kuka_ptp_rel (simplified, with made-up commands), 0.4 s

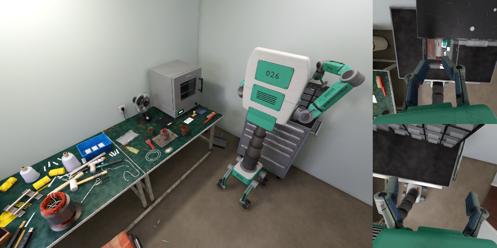R joints 162 23 44 101 -40 -71 44, 460 -181 642, 26 1 -97, 6 -100 0, 116. L joints 132 5 60 69 124 81 -110, 588 62 581, 24 7 -97, 30 -95 0, 28. Torso joints 425. Base. Camera -1432 -455 1351, 54 58 -61, 73 -68 -1

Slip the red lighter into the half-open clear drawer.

R: PTP_REL {A1 -0.16, A2 -0.02, A3 -0.04, A4 -0.15, A5 -0.03, A6 0.01, A7 -0.09}
L: PTP_REL {A1 9.57, A2 8.34, A3 2.15, A4 15.12, A5 0.65, A6 -0.95, A7 -0.88}
L: GRIP(108.1)
